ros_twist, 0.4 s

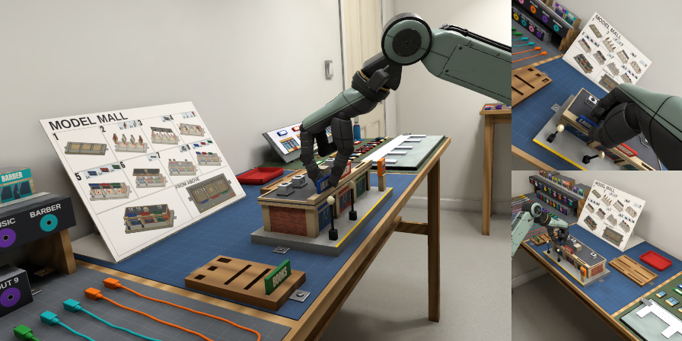R 567 -14 110, 5 -3 -100, 93 -35 6, 3, tips 19 45 148, 31 66 150, 9 67 150, -13 51 67. Base. Camera 523 670 281, 24 -95 -21, -97 -23 -10

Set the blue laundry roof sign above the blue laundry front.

twist: {linear: {x: 0.000, y: 0.000, z: 0.000}, angular: {x: 0.00, y: 0.00, z: 0.00}}
gripper: {position: 0.008}
thumb: {thumb_x: 0.001, thumb_y: -0.008, thumb_z: 0.001}
index: {index_x: 0.000, index_y: 0.011, index_z: 0.000}
middle: {middle_x: 0.000, middle_y: 0.011, middle_z: 0.001}
ring: {ring_x: 0.000, ring_y: 0.000, ring_z: 0.000}
cmd_vel: {linear: {x: 0.000, y: 0.000}, angular: {z: 0.000}}
